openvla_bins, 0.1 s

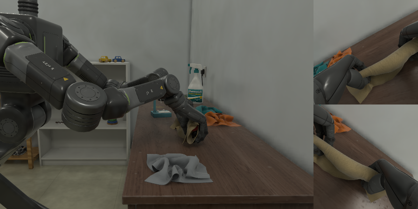R 130 120 918, -1 95 30, 99 -4 13, 1, tips 16 37 123, 21 57 125, 4 48 126, -12 58 120, -28 49 109. L 118 77 1069, 3 100 -2, -100 2 -7, 3, tips 15 -35 124, 21 -53 125, 4 -53 125, -13 -49 122, -28 -50 110. Base. Camera 1108, 1 -98 -18

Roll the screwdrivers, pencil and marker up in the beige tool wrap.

129 125 129 128 128 126 0 128 126 130 128 128 128 128 128 128 128 128 128 128 128 128 130 126 129 127 129 124 0 128 128 128 128 128 128 128 128 128 128 128 128 128 128 128 128 128 128
